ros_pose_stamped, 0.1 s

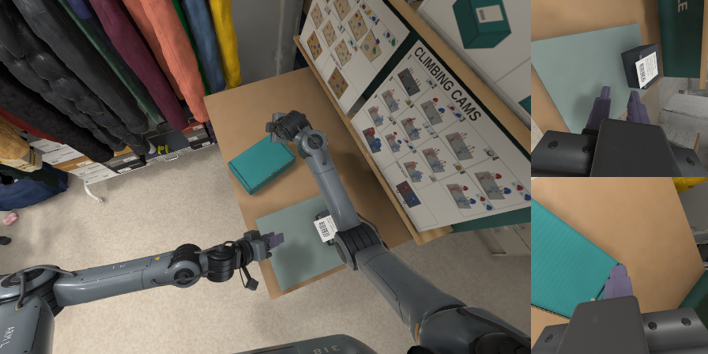R 662 -101 170, 53 17 -83, 84 -21 49, 0. L 273 -49 159, 24 -73 -64, -27 -68 68, 26. Base. Head -9 69. Camera 215 -8 856, 36 -5 -93, -15 -99 0
right_pose: {position: {x: 0.6619, y: -0.1013, z: 0.1697}, orientation: {x: 0.731, y: 0.617, z: 0.269, w: 0.111}}
right_gripper: {position: 0.0000}
left_pose: {position: {x: 0.2733, y: -0.0494, z: 0.1587}, orientation: {x: 0.901, y: -0.078, z: 0.166, w: 0.393}}
left_gripper: {position: 0.0265}
base: {forward: 0.0000, left: 0.0000, turn_left: 0.000}
head: {pan: -0.151, tilt: 1.201}

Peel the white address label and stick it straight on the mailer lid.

right_pose: {position: {x: 0.6625, y: -0.1018, z: 0.1700}, orientation: {x: 0.731, y: 0.617, z: 0.269, w: 0.111}}
left_pose: {position: {x: 0.2819, y: -0.0968, z: 0.1370}, orientation: {x: 0.884, y: -0.089, z: 0.003, w: 0.460}}
left_gripper: {position: 0.0304}
head: {pan: -0.150, tilt: 1.200}
